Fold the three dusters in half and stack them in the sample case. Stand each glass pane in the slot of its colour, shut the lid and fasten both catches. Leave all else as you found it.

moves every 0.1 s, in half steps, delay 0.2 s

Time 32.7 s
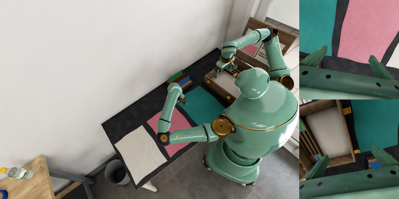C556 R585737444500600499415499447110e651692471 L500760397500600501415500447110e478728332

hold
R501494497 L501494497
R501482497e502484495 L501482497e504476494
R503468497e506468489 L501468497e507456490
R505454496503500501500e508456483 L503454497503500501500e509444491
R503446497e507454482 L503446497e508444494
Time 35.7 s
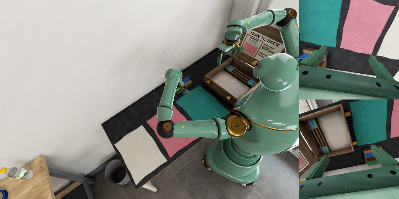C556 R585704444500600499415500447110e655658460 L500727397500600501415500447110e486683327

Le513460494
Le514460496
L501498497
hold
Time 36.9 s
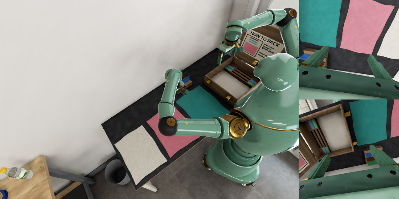C556 R584705444500600499414500448099e655658460 L500728397500600501414501448098e489672326

R491542491500530500500 L521526504500530500500
R489550490501536502495 L522530505500536500495
R489552490501538502500 L524532505500538500500
R489550490500536500494 L525532507500536500494e498506514
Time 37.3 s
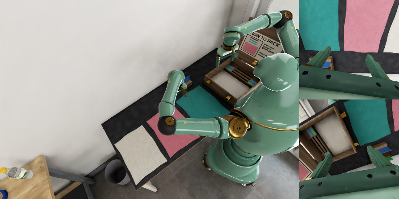C556 R583713442500600499406500466088e652661462 L504733398500600501406500466087e488674328

R489550490500536500500 L524532505500536500500
R489550490500536500494 L524530505499536498494
R489552490501536502500 L524532505499538498500
R489550490501536502494 L524532505500538500494
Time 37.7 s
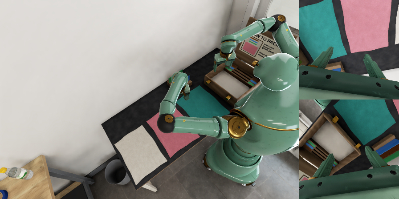C556 R580724440500600500400500493076e649668464 L508740400500600500400500492075e487676331

R489550490500536500500 L524532505502536499500
R489550490500536500495 L525532507502536499495
R489552490500538500500 L524532505500536500500
R489550490501536502494 L524530505500536500494
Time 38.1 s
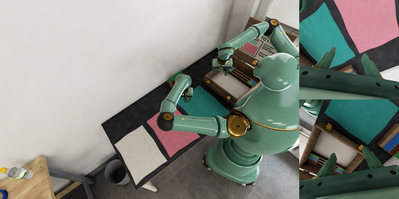C556 R577735438500600500402500519065e645674466 L513747401500600500402500520064e487680335

R489550490501536502500 L524530505500536500500
R489550490501536502494 L524532505499538498494
R487550490500536500500 L524532505499536498500
R487552490500536500494 L525532507502536499494
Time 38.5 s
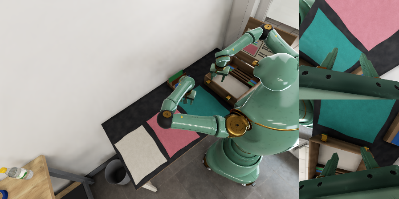C556 R575746436500600500411500545053e640682467 L518754402500600500411500545052e486683340

R489550490501536502500 L524532505502536499500
R489550490501536502500 L524532505500536500500
R489552490501536502500 L524534505500536500500
R490558491500532500500 L520540506500532500500
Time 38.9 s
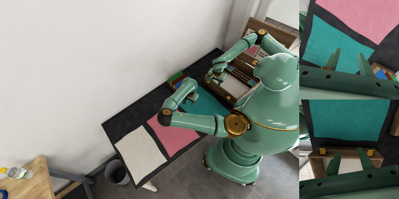C556 R572757434500600500426500567047e636690467 L523761404500600500426500568046e486688344

R492566492498524501500 L517552503500526500500
R495578494500518500497 L512568501502518499497
R498586496501510502500 L509582500502510499500
R499590498501504502500 L504588498
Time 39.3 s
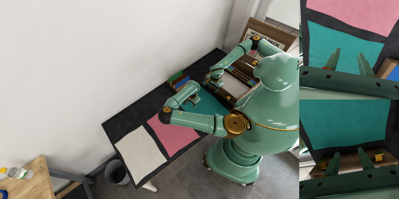C556 R570771433500600499442501582047e633699466 L527771405500600499443500582046e487694350

R500580500 L502580499
R500566500 L502566499
R502544499 L501544497
R501524497 L499524498
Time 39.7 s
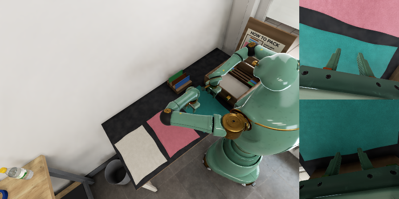C556 R570788432500600500445500584044e631711464 L528788405500600499445500584043e487705353

L500508500
hold
L502500499500502500500
R500500500
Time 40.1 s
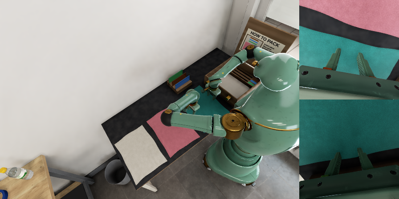C556 R570793432500600500445500584044e631715463 L528793405500600500445500583043e488709353

L500498500500500500500
R502502499 L500500500
R505508491500504500500 L499508498500502500500
R507516486500506500500 L500516496500506500500
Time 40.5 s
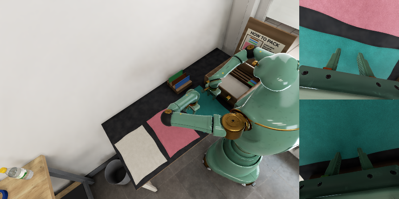C556 R570793432500600500445500584044e631715463 L528793405500600500445500584043e488709353

R506518489 L500520496
R503518497 L499518498
R500514500 L500514500
R500510500 L500510500
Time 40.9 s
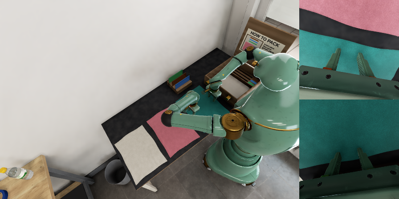C556 R571797430500600500447500585044e631717463 L527797405500600500447500585043e488710353

R502506499 L502506499
R502506499 L502506499
R502508499 L500506500
R500506500 L500506500
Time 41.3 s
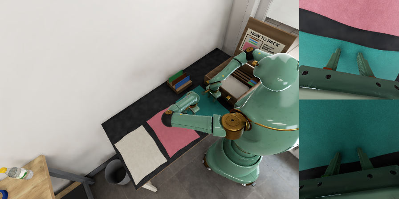C556 R571799430500600500447500585044e631719462 L527799405500600500447500585043e489712354

R500502500
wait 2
R500500500
R500504500 L502504499
R500506500 L502506499
L502508499
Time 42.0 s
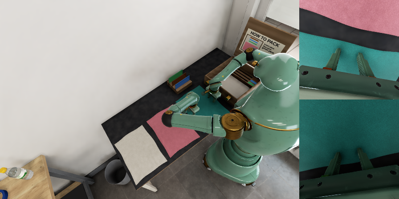C556 R571800430500600500447500585044e631719462 L527800405500600500447500585043e489713354

R500508500
hold
L502506499
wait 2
R500506500500500500490 L502506499499500498490
R500506500500500500490 L502506499499500498490
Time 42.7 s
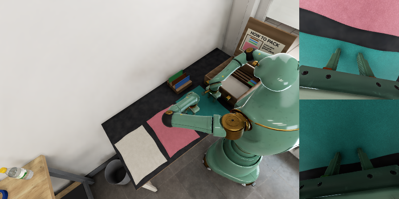C556 R571800430500600500447500585044e631719462 L527800405499600500447499585043e489713354

R500506500501500502490 L501506497499500498490
R500508500501500502490 L501506497499500498490
R500508500500500500490 L501508497499500498490
R501506502500500500490 L501506497497500499490
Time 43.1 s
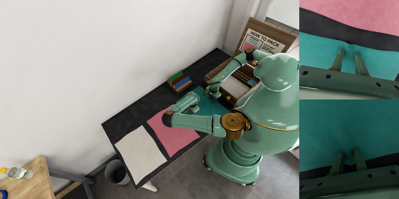C556 R571800430500600500447500585026e631719462 L527800405500600500447499585026e489713354

R499506503500500500491 L501508497497500499490
R499506503500500500491 L501508497500500500491
R500508500502500499495 L500508496500500500494
L500506496497500499495
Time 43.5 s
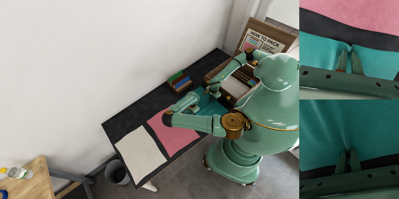C556 R571800430500600499447501585008e631719462 L527800405500600500447500585009e489713354

R503506501500500500500 L498506496497500499500
L498508496
hold
R503508501
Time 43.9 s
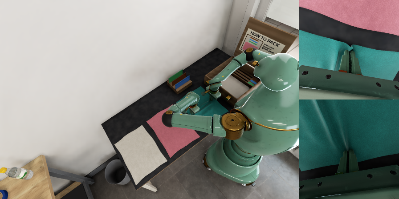C556 R571800430500600500447500585003e631719462 L528800405500600500447500585003e489713354

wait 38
R503496501 L498496496
R501480502 L498480496
R501452502 L497452497
R503428501 L497428497
R503408501 L499408498
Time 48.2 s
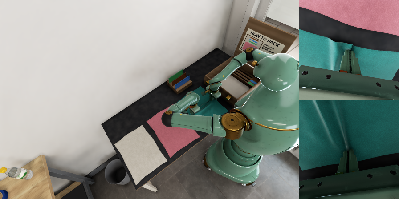C556 R571799431500600500447500585003e631718462 L528798405500600500447500585002e489712354

R501398502 L497398499
R501390502 L497390499
R501390502501502497500 L497390497
R502392499 L497392499496502502500
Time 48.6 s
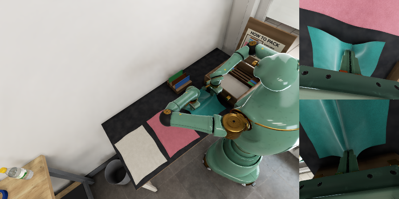C556 R570781431499600500447500585003e632707465 L528780405500600501447500585002e487702351

R501396497501504497500 L495394502496504502500
R501404493501512497500 L492402506498510501500
R501412487499520498500 L486412513498518501500
R499422478500526500500 L482422519498528501500
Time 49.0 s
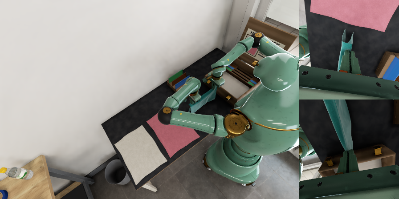C556 R570758430499600500448500586003e633692466 L527758405500600500448500586002e487689348

R499432472500532500500 L478430525498534501500
R499440468500536500500 L477438528498536501500
R498446466501538497500 L478446529500536500500
R495460465499538498500e478486486 L481458530500538500500
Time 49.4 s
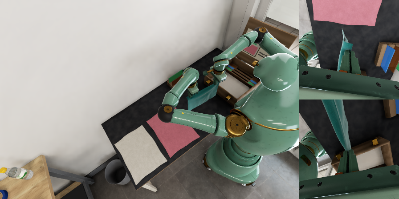C556 R570741426499600500465500594003e632683464 L524741409500600500465500594002e488681347

R491474465500536500500e474498485 L484474529500538500500
R489486465500536500500 L487486530500538500500
R487494466500536500500 L489494529501536502500
R488500468500534500500 L490500526501532502500
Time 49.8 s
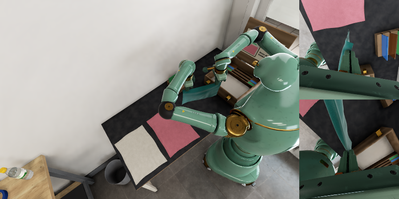C556 R569732419500600500492500600003e628680461 L520732415501600499492501600002e489679350

R490498474500528500500 L491500524500528500500
R494498481500520500500 L494498516500520500500
R496500486500512500500 L498498510502512499500
R499500494500506500500
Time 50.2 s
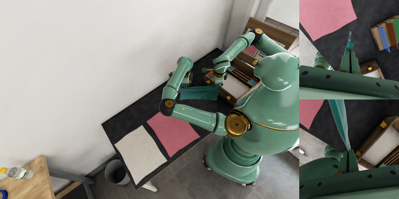C556 R566731413501600500516500599003e623681458 L517731421500600499516501599002e490681355

L498500501501502502500
L500500500
hold
hold
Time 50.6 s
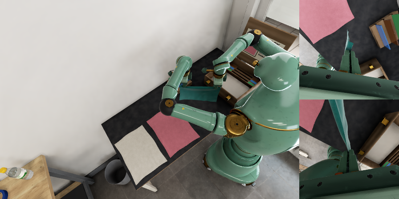C556 R566731411500600500522500598003e621681457 L517731422500600499522501598002e490681356

B500500497
B500501488
B500503477
B500505465
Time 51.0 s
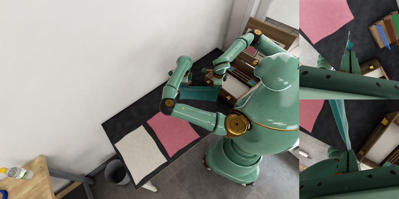C556 R566731411500600500522500597003e622681457 L517731422500600499522501597002e490681356

B500506454
B500507444
B499508436
B499509429
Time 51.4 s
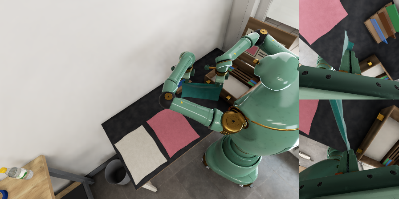C556 R571731415500600500532500595003e630681456 L523731431500600499532501595002e490681368

B500509424
B500510422
B500510420
B500510421
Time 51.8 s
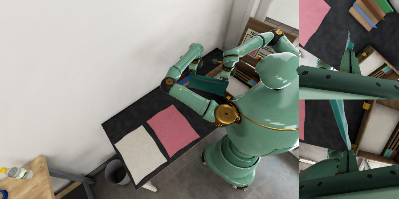C556 R581731422500600500548500588003e649681450 L536731445500600499548501588002e494681392

B500510423
B500509428
B500508434
B500507443
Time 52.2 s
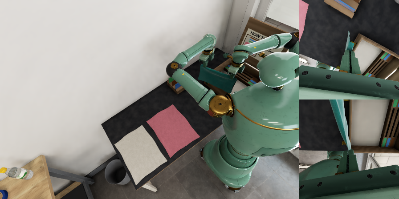C556 R597731428500600500569500573003e668681439 L560731462499600499569501573002e504681419

B500506451
B500505462
B500503474
B500502486
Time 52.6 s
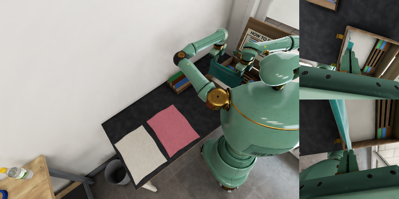C556 R608731429500600500580500560003e680681428 L578731470499600500580501560002e515681437

hold
hold
hold
hold
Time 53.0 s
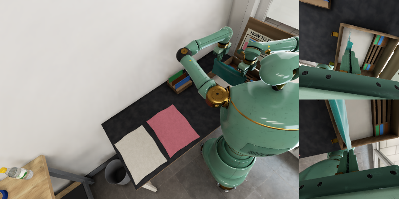C556 R612731430500600500583500555003e684681424 L584731471499600500583501555002e519681442

hold
hold
hold
hold
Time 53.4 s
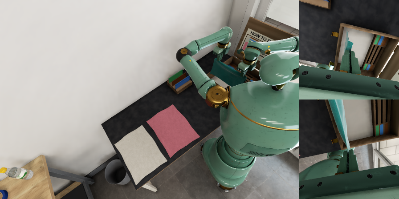C556 R612731430500600500583500555003e683681424 L584731471499600500583501555002e519681442

hold
hold
hold
hold
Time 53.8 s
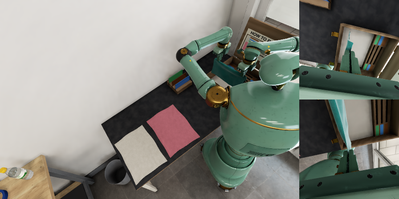C556 R612731430500600500583500556003e683681424 L584731471499600500583501555002e519681442

hold
hold
hold
hold
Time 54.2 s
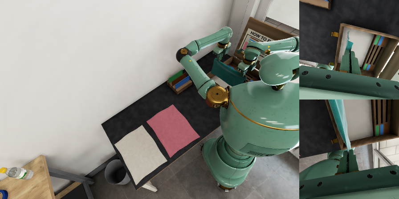C556 R612731430500600500583500556003e683681424 L584731471499600500583501555002e519681442

hold
hold
hold
R498508496 L497508497
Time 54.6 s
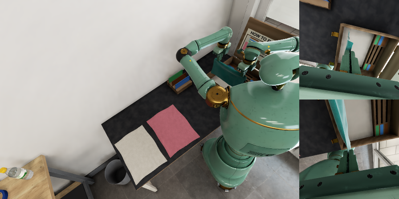C556 R612731430500600500583500555003e683681424 L584731471499600500583501555002e519681442

R495520494 L495520494
R488538488 L488538488
R484554483500498500500 L483554486500498500500
R482570479 L478570481
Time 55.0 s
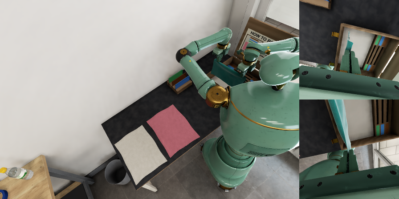C556 R611733429500600500583500555003e683682425 L583733471499600500583501555002e518683441

R482578479501498502500 L480578480
R492580486 L489578485501498497500
R502576495 L503574497
R521572508 L520570511
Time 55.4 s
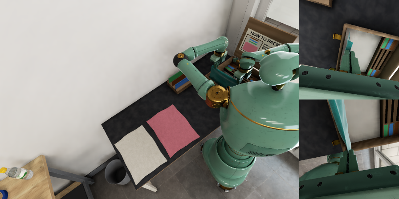C556 R608747426500600500583500556003e680691427 L579747467499600499583501556002e514691440

R538568521 L536566521
R551564530 L548562529
R554562533 L554560533
R557560534500498500500 L555560535
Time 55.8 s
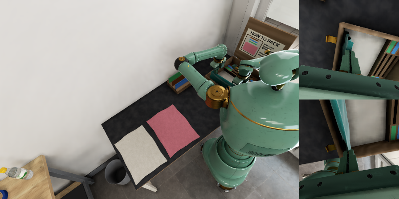C556 R611763427500600500583500556003e683700426 L583763469500600499582500557002e517700442

R557560536 L556560537
R558562538500500500500 L556560537
R557560536 L556558537
R557560534e534536483 L555558535
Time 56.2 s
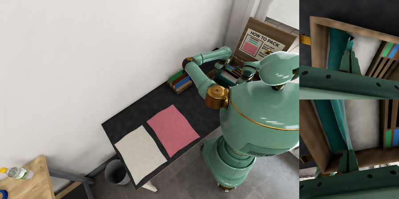C556 R622776435500600500582500557003e692707424 L594776476500600499582501557002e530708447

R554558533e529534483 L554556533
R546550530e522526486 L546548530
R537536523e515518489 L537534523
R522522514 L522520514
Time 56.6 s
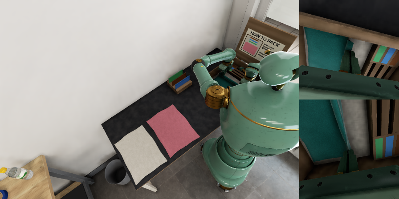C556 R633789443500600500582500557003e699714421 L605789484500600499582501557002e545717449

R512510508500500500523 L510508507502500499524
L503502503502500499500
hold
hold
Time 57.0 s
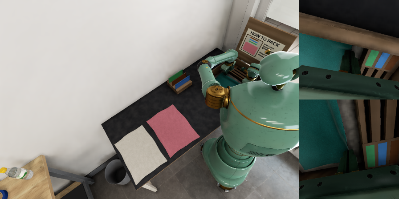C556 R639795446500600500582501557011e702716419 L610794488500600499582501557004e553720448

hold
hold
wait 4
R500494500 L500494500
R500486500502500499505 L500486500500500500505
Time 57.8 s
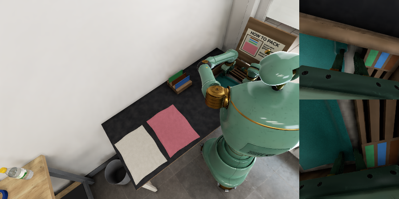C556 R639795446500600500582500557026e702716419 L610795488500600500582500557026e553721448

R499476498 L499474498
R496466495500500500513 L496466495500500500512
R484456489 L484458489
R470452481500500500505 L470452481500500500506
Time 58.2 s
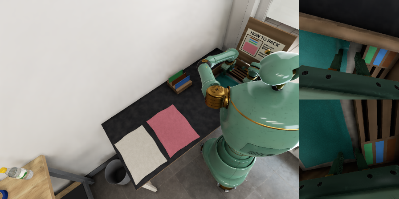C556 R639791446500600500582500557039e702715419 L610791488500600500582500557038e553719449

R453448468 L451448469e434460503
R443446460 L439446461
R438442460 L438442460
R442440462 L442440462
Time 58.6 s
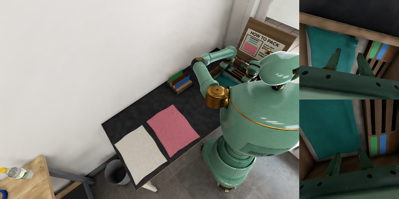C556 R631781441500600500582500557044e700710421 L603781483500600501582499557044e543713449

R450432465 L447430464
R456426469 L453426468
R462428473 L462428473
R469438479 L469436479
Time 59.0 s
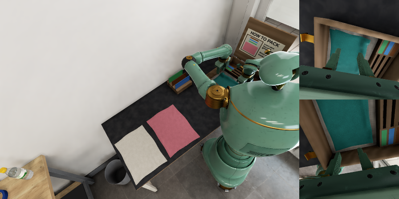C556 R620767434500600501582500557044e692703424 L591767475501600501582499557044e527704447

R480456485 L478454486
R488472492 L487472490
R494486496 L496486495
hold
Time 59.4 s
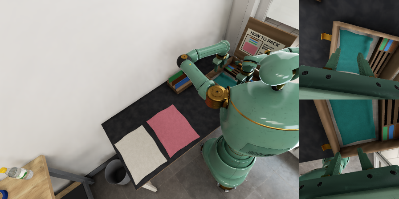C556 R614756429500600500582500557044e687696426 L586755471501600501582499557044e520696444

hold
L499500498
hold
B499502503
B497507509
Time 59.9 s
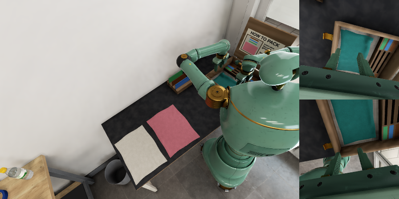C556 R614755429500600500582500557044e686695426 L585754471500600500582500557044e519695444

B495512515
B493516522
B491520529
B489525535
